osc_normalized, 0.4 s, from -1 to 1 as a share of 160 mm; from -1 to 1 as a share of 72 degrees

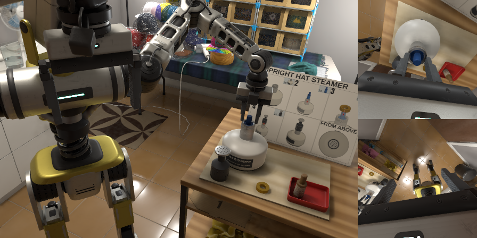R 403 24 494, 0 0 -100, 0 -100 0, 110. L 136 569 187, 0 -1 -100, 68 74 0, 38. Base. Camera 824 -39 735, -76 37 -54, 42 91 3

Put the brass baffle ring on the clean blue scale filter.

[0.000, 0.000, 0.000, 0.000, 0.000, 0.000, -1.00, 0.015, -0.001, 0.164, 0.000, 0.000, 0.000, 0.32, 0.000, 0.000, 0.000]
